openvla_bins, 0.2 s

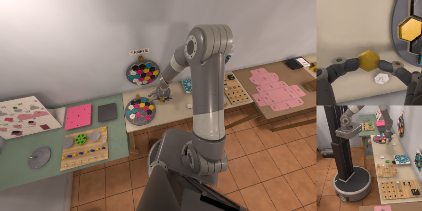R 32 -54 939, -5 44 90, -100 -5 -4, 35, tips 0 -31 158, 30 110 168, 0 27 161, -30 111 168. Base. Head 19 64. Camera 878, 0 -43 -90

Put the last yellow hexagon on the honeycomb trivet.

100 148 117 129 122 119 34 128 128 128 128 128 128 128 128 128 128 128 128 128 128 128 128 128
